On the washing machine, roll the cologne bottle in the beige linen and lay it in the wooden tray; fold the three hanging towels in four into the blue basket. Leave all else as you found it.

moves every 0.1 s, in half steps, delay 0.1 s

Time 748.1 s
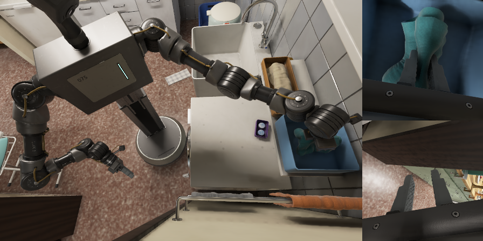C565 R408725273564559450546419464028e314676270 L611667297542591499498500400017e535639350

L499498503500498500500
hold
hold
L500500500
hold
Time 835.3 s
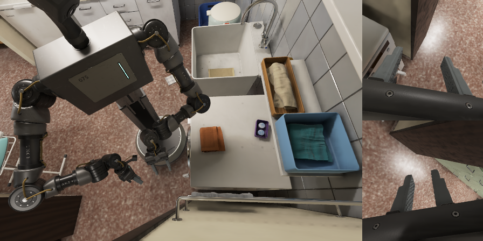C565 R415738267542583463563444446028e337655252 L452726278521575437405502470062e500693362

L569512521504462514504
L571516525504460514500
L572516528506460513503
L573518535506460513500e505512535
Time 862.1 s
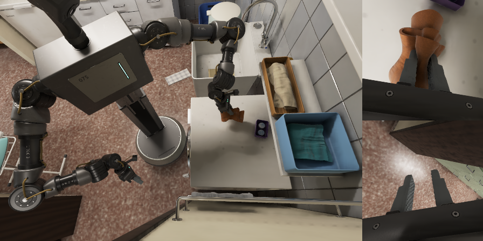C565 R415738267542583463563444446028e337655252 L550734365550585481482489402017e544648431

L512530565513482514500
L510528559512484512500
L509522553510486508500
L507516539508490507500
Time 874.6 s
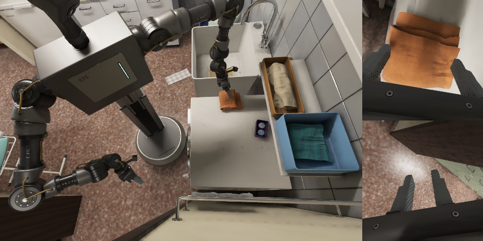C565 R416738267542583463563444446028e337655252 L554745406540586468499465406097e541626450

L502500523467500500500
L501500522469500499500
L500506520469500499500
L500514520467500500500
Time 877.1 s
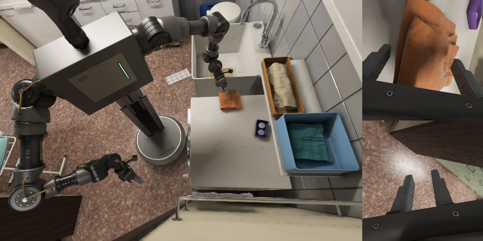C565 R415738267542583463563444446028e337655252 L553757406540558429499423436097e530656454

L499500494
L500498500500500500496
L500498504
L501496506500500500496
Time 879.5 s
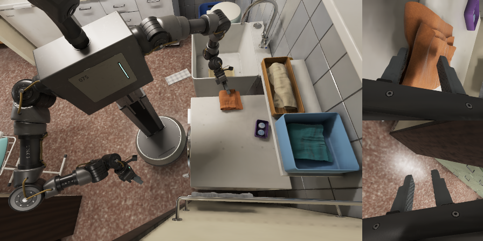C565 R415738267542583463563444446028e337655252 L553754410540559430499424436049e531653454

hold
L498500501500500500496
L498500501
L500500500500500500496
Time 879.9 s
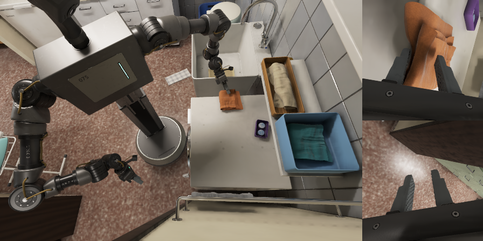C565 R415738267542583463563444446028e337655252 L553754410540559430499424436041e531653454

hold
L500500500500500500496
hold
L500500500500500500496
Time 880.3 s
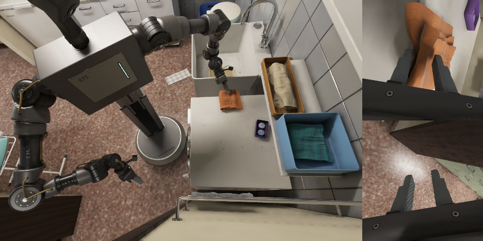C565 R415738267542583463563444446028e337655252 L553754410540559430499424436033e531653454

hold
L499500498500500500496
hold
L500500500500500500496
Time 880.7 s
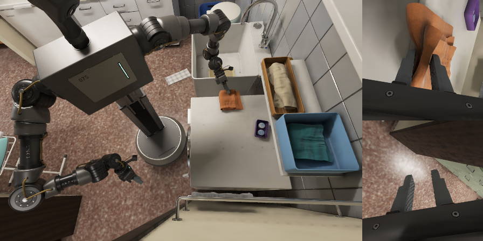C565 R415738267542583463563444446028e337655252 L553754410540559430499424436025e531653454

hold
L500498500500500500496
hold
L500500500500500500496
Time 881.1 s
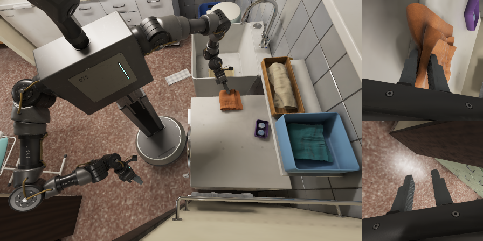C565 R415738267542583463563444446028e337655252 L553754410540559430499424436017e531653454

hold
L498500501500500500496
hold
L500500500499500498497
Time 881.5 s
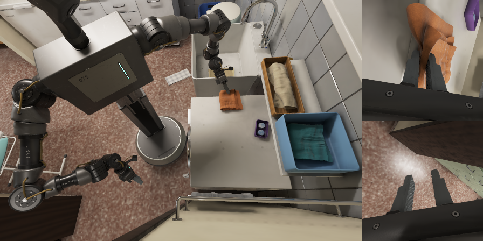C565 R415738267542583463563444446028e337655252 L553754410540559430499424436012e531653454

L500500500
hold
hold
L500500500501500502497
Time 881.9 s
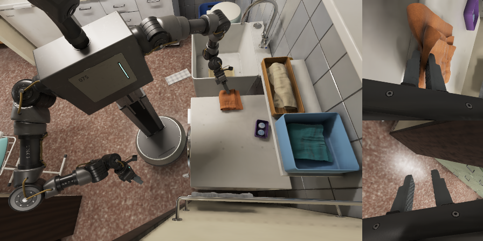C565 R415738267542583463563444446028e337655252 L553754410540558429499423436010e531654454

L500500500501500502506
L500498500500500500506
hold
L500500500
hold
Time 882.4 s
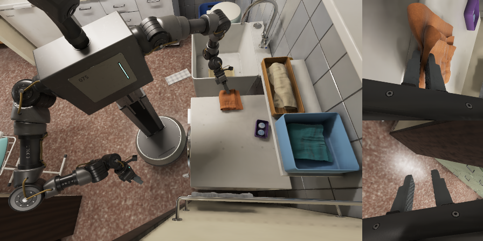C565 R415738267542583463563444446028e337655252 L553754410540559430499424435010e531653454

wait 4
L500488496498502501500
L498476492
L500458487496504500500
L498446481494506501500
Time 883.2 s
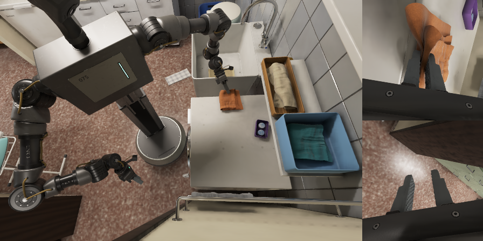C565 R415738268542583463563444446028e337655252 L553752410539559429499423436010e532651454

L500438476493508499500
L499440470491508500500
L499446461489506501500
L499452450486506502500
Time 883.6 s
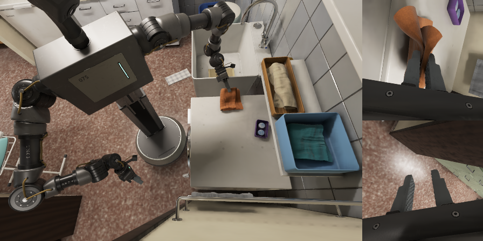C565 R415738267542583463563444446028e337655252 L553742405536556425496421439010e535643454

L500456432483506501500
L499458417481508502500
L500456405479506503500
L500456399479506503500
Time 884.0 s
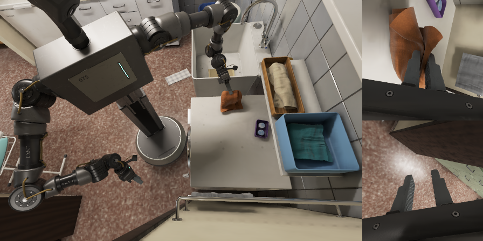C565 R415738268542583463563444446028e337655252 L553733393533548419495415447009e537639452

L497456398483506501500
L496454401489508501500
L496452405494508501500
L493448408498506501500
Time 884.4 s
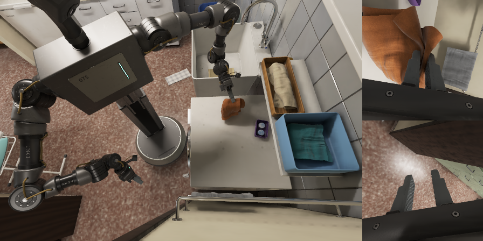C565 R415738267542583463563444446028e337655252 L553724374529540413494410457009e539638450

L488444407498506501500
L484442404500508500500
L481440401500508500500
L480438404500508500500
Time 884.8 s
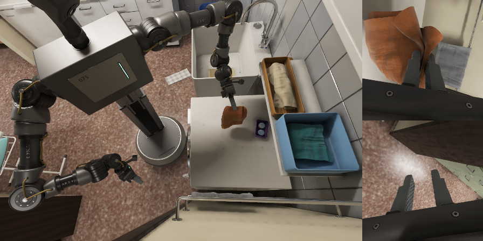C565 R415738267542583463563444446028e337655252 L551714355525539411492410458009e541634448

L478434404500506500500
L479432406500506500500
L481430410500506500500
L483430415500506500500
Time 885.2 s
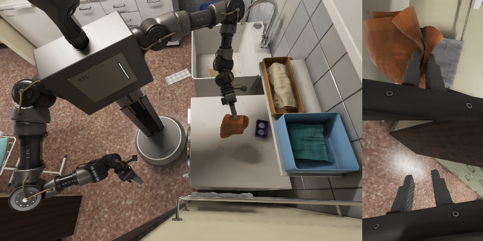C565 R415738267542583463563444446028e337655252 L547702337521540411490410458009e542633445

L488428422
L493426428
L499420436500502500500
L502414442
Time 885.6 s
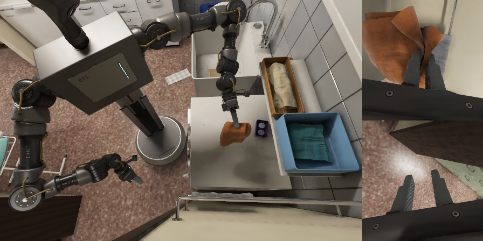C565 R415738267542583463563444446028e337655252 L544688321519540410489410458009e544634441

L506402447501500502500
L507396448e516484462
L512392450501498502500e517486455
L513390452501498502500
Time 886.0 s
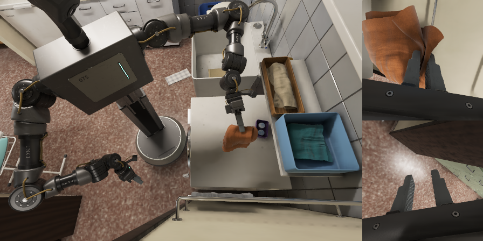C565 R415738267542583463563444446028e337655252 L545671311519541411490410457009e547633435

L517392455503496501500
L518394459503496501500
L520404462503496501500
L522414466503496501500
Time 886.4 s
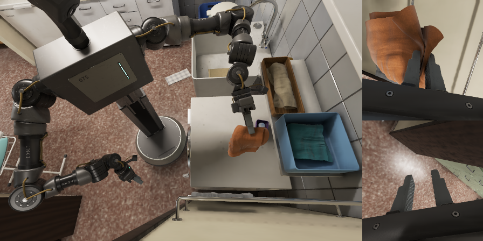C565 R415738267542583463563444446028e337655252 L548650302520542411492411456009e550631423

L522430470503496501500
L524444476503494501500
L535460480504494500500
L543472483504494500500
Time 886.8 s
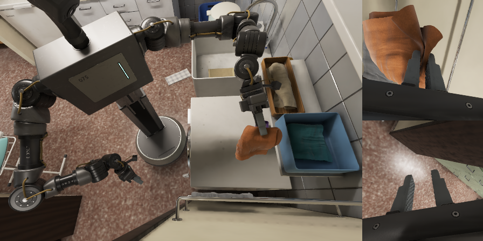C565 R415738267542583463563444446028e337655252 L553635296522544413494411454009e552628412

L533486489502496499500
L515494495
hold
hold
